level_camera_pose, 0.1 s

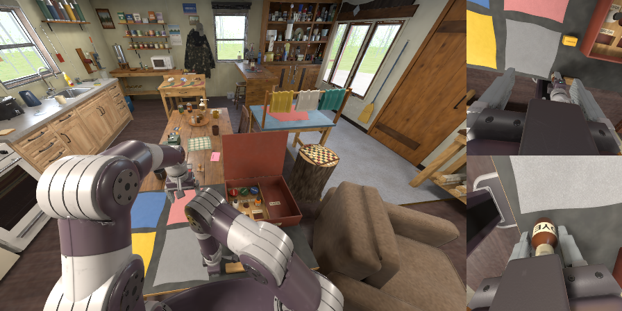R -81 850 228, 0 100 0, -12 0 99, 46. L -193 538 384, 0 100 0, 99 0 13, 94. Base. Camera 894, 0 63 77, 100 0 0
R480713307500600500488500599046 L452634346500600500599500513094 B500500500

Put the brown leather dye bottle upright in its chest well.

R480713307500600500488500599042
